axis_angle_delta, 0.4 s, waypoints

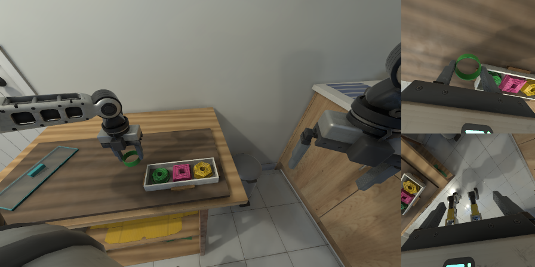R 378 -129 1039, 0 0 -100, 0 -100 0, 110. L 331 394 890, 0 0 -100, 52 -85 0, 57. Base. Camera 117 34 1293, 69 30 -66, 40 -92 0

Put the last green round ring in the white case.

right position: 0.0 0.0 0.0
left position: 0.4 -9.2 0.0; rotation: -0.90 0.42 -0.10 0.2; gripper: 5.2
base: 0.0 0.0 0.0
